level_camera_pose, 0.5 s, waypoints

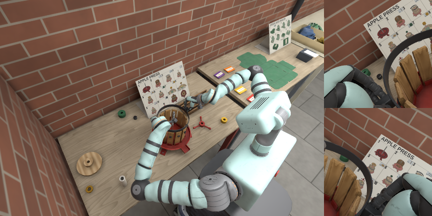R 178 865 734, -28 95 -12, -64 -10 76, 7, tips 13 23 105, 19 43 106, 4 43 105. L 5 862 593, 21 96 16, 62 0 -79, 7, tips 13 -29 104, 17 -48 105, 3 -49 105. Base. Camera 1092, 2 76 65, 100 -3 0
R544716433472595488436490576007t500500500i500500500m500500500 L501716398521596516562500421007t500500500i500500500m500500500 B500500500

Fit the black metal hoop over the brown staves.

R545716432471595489438490578000t500515496i498493497m500495497 L501716398522596516559500420000t501489496i500507498m500505498
